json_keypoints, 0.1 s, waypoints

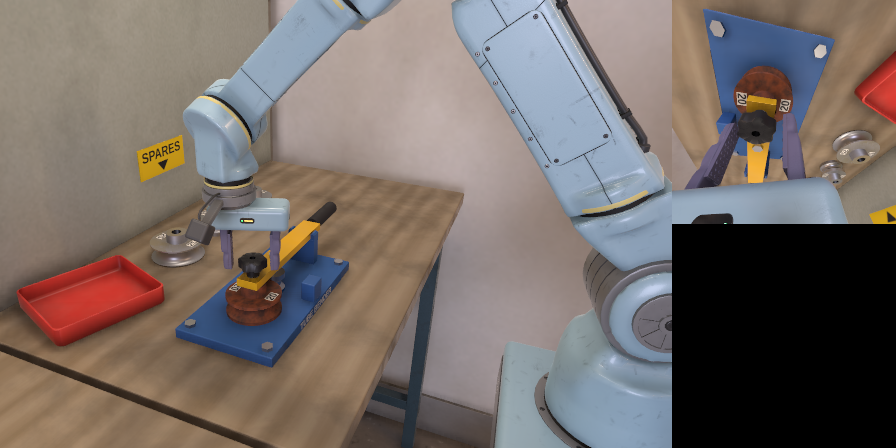R 562 10 98, 0 0 -100, 93 36 0, 52. Base. Camera 227 547 446, 30 -86 -42, -94 -34 4
{"arm": {"points": [561.5, 9.9, 217.8, 528.2, -3.2, 97.8, 595.2, 22.9, 97.9]}, "base": [0.0, 0.0, 0.000]}

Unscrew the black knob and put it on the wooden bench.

{"arm": {"points": [560.9, -9.3, 218.2, 527.4, 3.2, 98.1, 594.7, -22.1, 98.3]}, "base": [0.0, -0.4, 0.000]}
